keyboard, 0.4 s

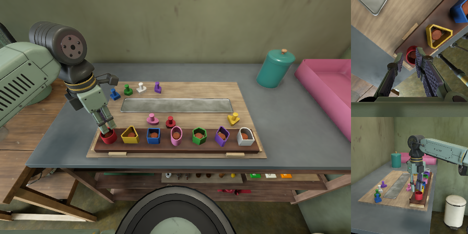R -222 380 298, 0 100 0, 70 0 -71, 28. Base. Head 0 50. Camera 1297, 0 76 65, 100 0 0

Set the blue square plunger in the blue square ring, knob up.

> a16 r1 w80
